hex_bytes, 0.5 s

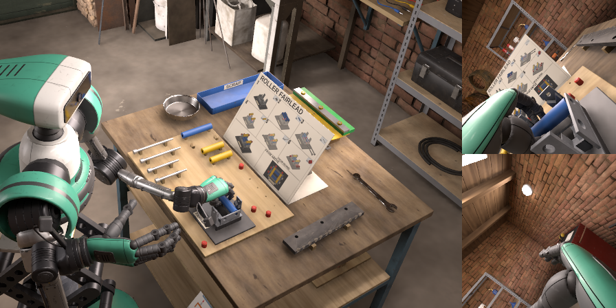R -89 843 756, 61 -12 78, 77 -11 -62, 96, tips 15 -12 123, 21 106 124, 4 106 125, -13 107 122, -28 104 102. L 86 1343 1301, 25 86 45, -73 47 -49, 22, tips 15 -27 124, 24 -64 126, 6 -64 125, -10 -43 56, -22 -42 51. Base. Camera 1417, 5 66 75, 100 -8 0

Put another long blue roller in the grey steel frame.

8008008008008008000008008008008008008008008008008008008008008008008037FC802800800800AFD8018378038027B28048017C380480181C8527FB81A83F800800800
